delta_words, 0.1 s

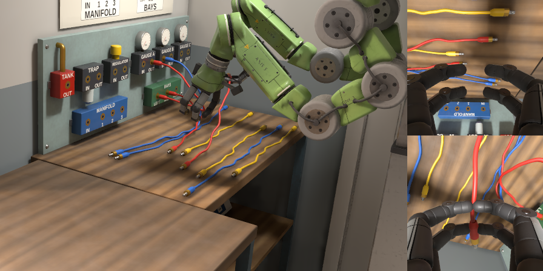R 116 434 1820, -12 99 5, -99 -11 -3, 0, tips 18 -9 130, 18 5 129, -18 9 128, -18 -14 129. L 14 451 1474, -28 95 14, -45 0 -89, 23, tips 19 19 131, 18 -19 131, -18 -20 131, -18 20 131. Base. Camera 589, 3 32 95, 100 -9 0

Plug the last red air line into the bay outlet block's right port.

R left 23 up 34 away 47 tipaway 5 ccw 17 tipright 1t501519485i500473477m500475481r500529480 L down 1 tipaway 0 open 1t499500500i500499500m500499500r500501500
